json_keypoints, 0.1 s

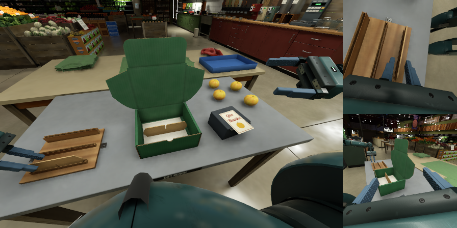R 348 -376 274, 46 88 -7, 86 -43 29, 110. L 351 354 70, 0 -57 -82, -100 -1 0, 26. Base. Head -13 43. Camera 110 -18 416, 71 -16 -69, -22 -98 0
{"right": {"points": [292.3, -482.3, 282.5, 292.0, -348.6, 255.3, 403.5, -403.9, 293.0]}, "left": {"points": [350.3, 422.9, 167.9, 327.8, 353.8, 69.7, 373.8, 354.1, 69.7]}, "base": [0.0, 0.0, 0.000], "head": [-0.223, 0.755]}

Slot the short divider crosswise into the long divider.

{"left": {"points": [350.1, 417.8, 159.9, 327.7, 348.7, 61.7, 373.6, 349.1, 61.7]}, "base": [-0.2, -0.1, 0.000]}
